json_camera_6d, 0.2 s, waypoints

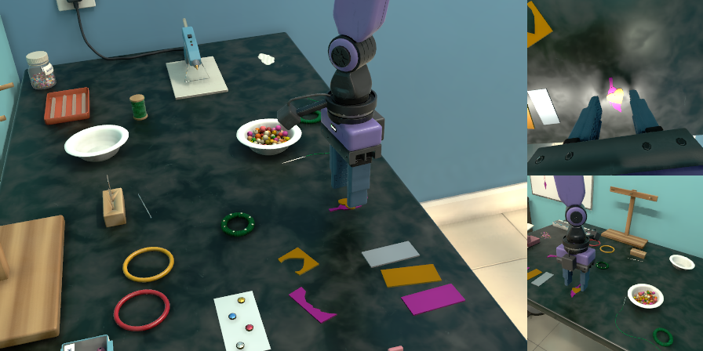R 126 19 931, 5 84 54, -33 -50 80, 44. Camera 563, -6 -84 -55
{"arm": {"position": [0.126, 0.019, 0.931], "rotation": [-0.941, 0.223, -0.254, -0.334, -0.496, 0.802], "gripper": 0.044}}

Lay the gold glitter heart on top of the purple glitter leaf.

{"arm": {"position": [0.147, -0.042, 0.902], "rotation": [-0.942, 0.224, -0.252, -0.332, -0.497, 0.802], "gripper": 0.080}}
